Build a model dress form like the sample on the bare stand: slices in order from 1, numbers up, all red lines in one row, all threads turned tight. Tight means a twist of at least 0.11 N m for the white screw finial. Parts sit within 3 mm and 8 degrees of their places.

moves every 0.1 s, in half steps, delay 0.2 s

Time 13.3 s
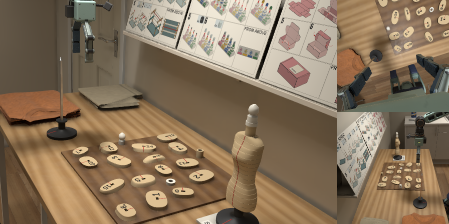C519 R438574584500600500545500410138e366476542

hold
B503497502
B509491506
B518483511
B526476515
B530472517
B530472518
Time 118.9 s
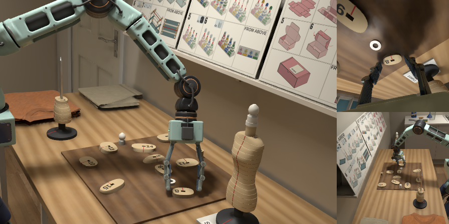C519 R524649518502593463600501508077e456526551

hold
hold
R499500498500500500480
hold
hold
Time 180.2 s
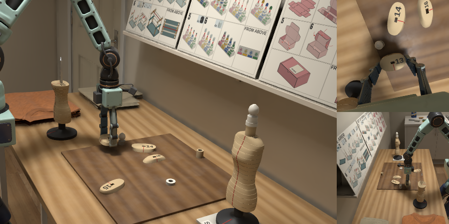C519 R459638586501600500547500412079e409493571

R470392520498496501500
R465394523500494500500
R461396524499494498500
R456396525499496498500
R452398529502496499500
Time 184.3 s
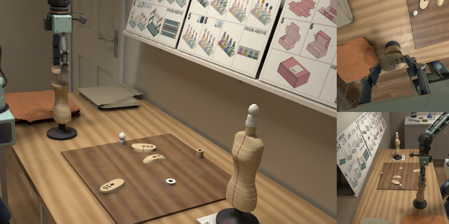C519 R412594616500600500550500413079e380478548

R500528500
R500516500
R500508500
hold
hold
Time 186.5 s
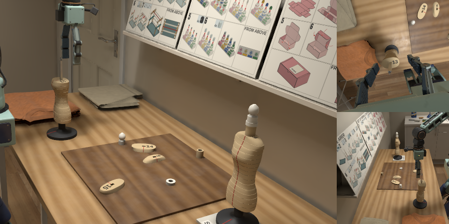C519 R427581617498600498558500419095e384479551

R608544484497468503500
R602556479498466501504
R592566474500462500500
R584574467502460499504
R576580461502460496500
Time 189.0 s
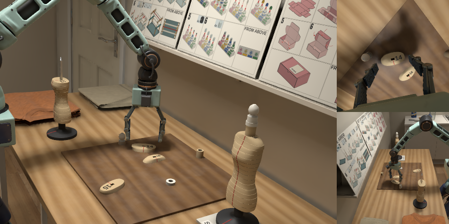C519 R491646590499600500600501501100e435511570

R502518499
R500508500
R498504501
hold
hold
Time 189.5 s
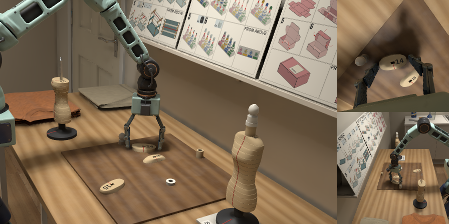C519 R491651590500600500600500501100e437514571

R500498500500500500480
hold
hold
hold
hold
hold
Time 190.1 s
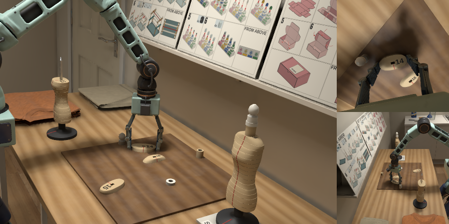C519 R491651590500600500600500501086e437514571

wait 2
R500494500
R499480498
R493452501500504500500
R483424501498508501500
R470400501498514501500e440438490
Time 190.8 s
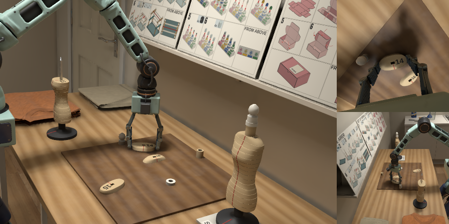C519 R491647590500600501600500500085e435510570

R460390502498518501500e426432485
R450390505498522501500
R443392506498526501500
R435394509498528501500
R432400512498530501500
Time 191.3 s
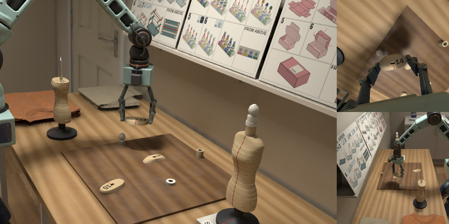C519 R481619591501600500599499484085e415492564

R427404515497532503500
R423408516498532504500
R420416519500532503500
R418420520498534501500
R414426524498534501500
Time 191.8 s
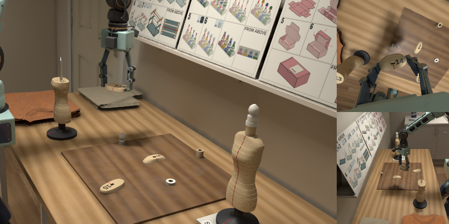C519 R461593595500600500590500456085e395480550

R412432528500536503500
R409442531500536503500
R404452534498538501500
R404468537498536501500
R406484540500532500500
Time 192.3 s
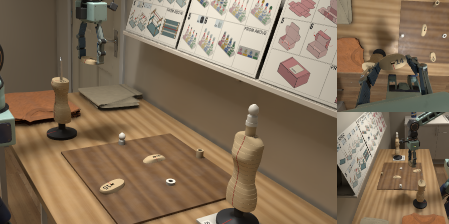C519 R437574603500600500570499429085e385475536

R419504540501526502500
R435518538501518502500
R457524533501510502500
R472522523
R486514511
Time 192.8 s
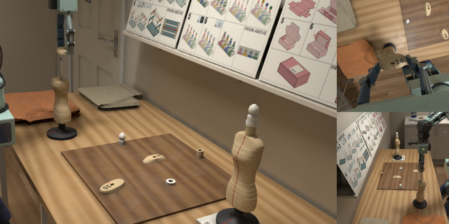C519 R415573614501600499551499414085e382475537

R495506507
hold
hold
hold
R499500498
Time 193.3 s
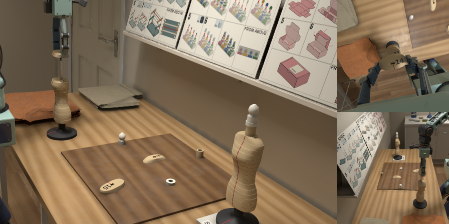C519 R413576616500600500550500413085e382476539

R497504500
R498508501500502500500
R500510500
R500512500500500500500
R500512500
R500510500
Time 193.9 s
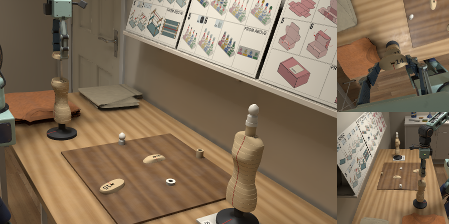C519 R412578616500600500549500413085e382476540

R500510500
R500510500
R500510500
R500508500
hold
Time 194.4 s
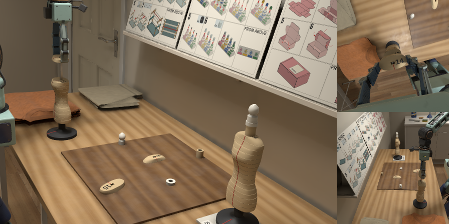C519 R412581616500600500550500413085e383476541

hold
hold
R499510498
R499526498
R500550500
R500568500
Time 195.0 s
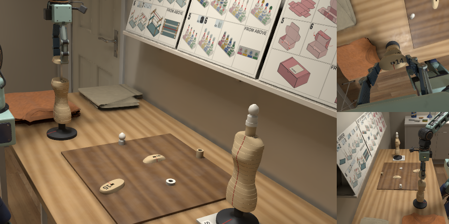C519 R413583616501600500550500413085e383476542

R500564500
R500548500e496506527
R500528500
R499514498
hold
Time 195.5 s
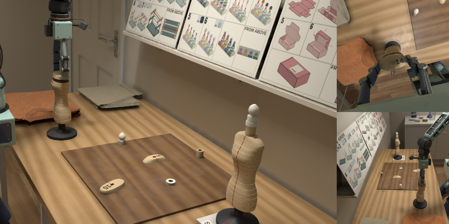C519 R413598616500600500549500413085e383478550

hold
R500500500
hold
R500500500500500500515
hold
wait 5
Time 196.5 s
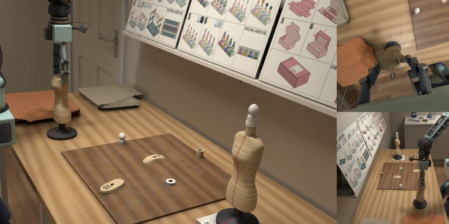C519 R413599616500600500550500413086e383478550

hold
hold
hold
R500492500
R502480499
R503452495500502500500
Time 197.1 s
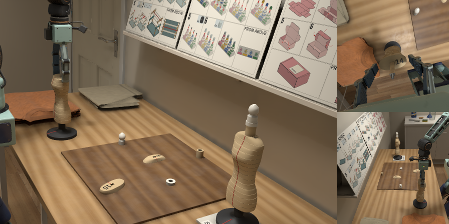C519 R413598616500600500550500413101e383478550

R507424489500506503500
R517408473498512504500
R530406458497520505500
R540426439497528505500
R549452427497536505500
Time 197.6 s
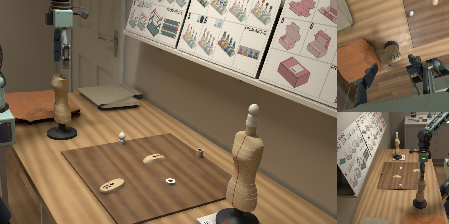C519 R415580612499600500544500410101e383475537

R558482413497542505500
R563506407497544505500
R564530404498544504500
R562544405498542501500
R560556409497540497500
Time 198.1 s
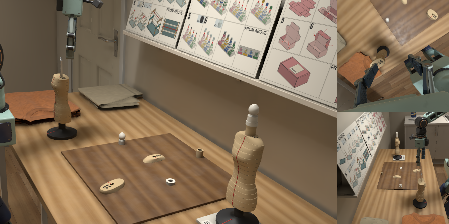C519 R430573590493600500508501400101e383475524

R557562415497538497500
R557570418497536497500
R555574419499532496500
R553578423498530494500
R552578424498528494500
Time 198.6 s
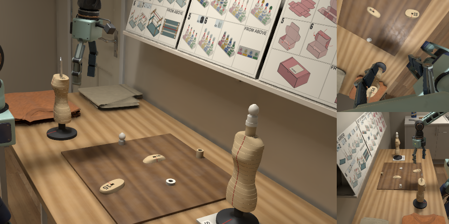C519 R446590565494600502472500404101e386475527

R550580425496524495500e549514573
R549584424496522495500
R549584427496520495500
R549582427498518494500
R546580426499514496500
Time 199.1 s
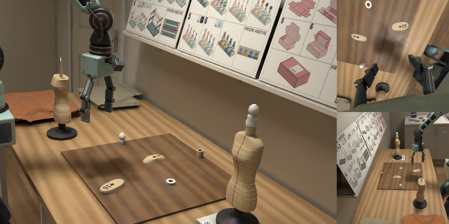C519 R459612544497600501450499414101e402480545

R541580427497510497500
R536572437497508497500
R529560448
R520542461500502497500
R514528473
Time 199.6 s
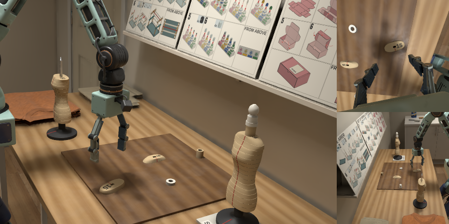C519 R470633525498600500440499420101e427492547

R509516485
R505508493
R502502499
hold
hold
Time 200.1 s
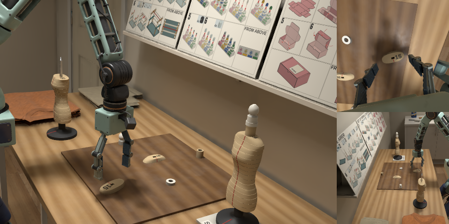C519 R472639520499600500440500420101e432494544

R500508500
R500518500
R500534500
R498546501
R500542500
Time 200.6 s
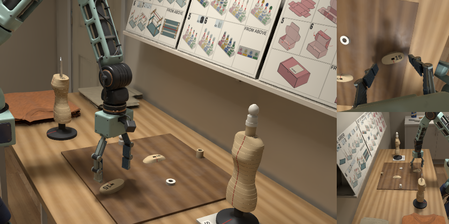C519 R472643520499600500440500420101e435497543

R500530500
R500518500
R500510500
hold
hold
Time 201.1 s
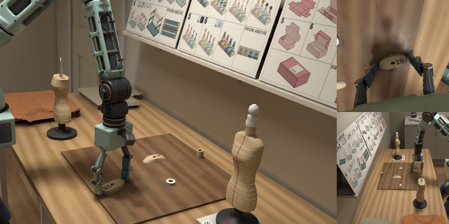C519 R472651520499600500440500420101e441501541

R500500500499500498481
hold
hold
hold
hold
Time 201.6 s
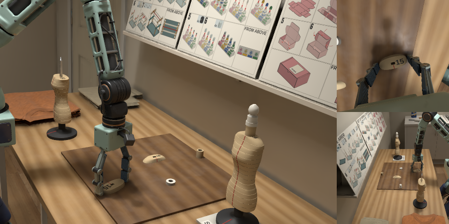C519 R472651520500600500440500420087e441501541

hold
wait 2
R500494500
R498484501
R493460511501496502500
R488434520501492502500
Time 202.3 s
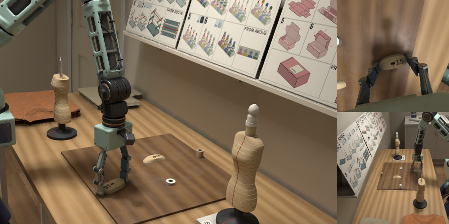C519 R472649520500600500440500420087e440500541

R478416533501488502500
R470408545500484503500
R465404555500480503500
R462408557500476503500
R457412561500474503500
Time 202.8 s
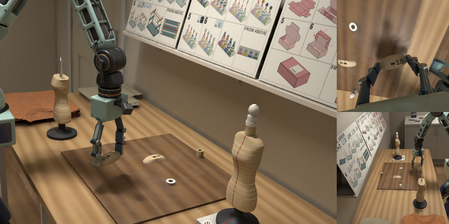C519 R466627530500600501450501413087e417486546

R457416564500474503500
R455418568500472503500
R453422569500470503500
R450424572500468500500
R448426576500466500500
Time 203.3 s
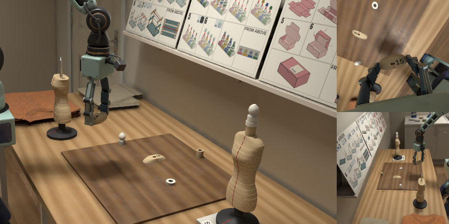C519 R454603548499600500475500403087e390476532

R447430577501464502500
R446432580501462502500
R445438581500462500500
R443440585500462500500
R443446588501464502500
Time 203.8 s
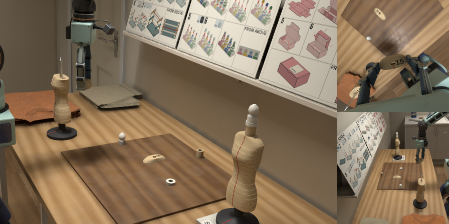C519 R440584569501600500509500400087e381475517

R443450591501466502500
R442456594501468502500
R443464598501470502500
R443480598501476502500
R447494593501482502500
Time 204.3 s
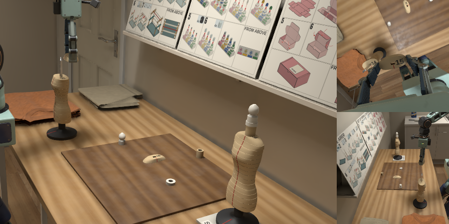C519 R425571595501600500539499408087e381475522

R455510581501488502500
R467522563503492500500
R477526545503496500500
R483522527
R493514514
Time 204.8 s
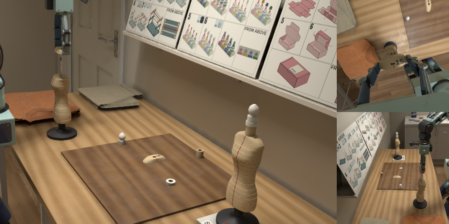C519 R414574614500600500549500413087e383475537

R497506505
R498502501
hold
hold
R502502499
R502504499500498500500
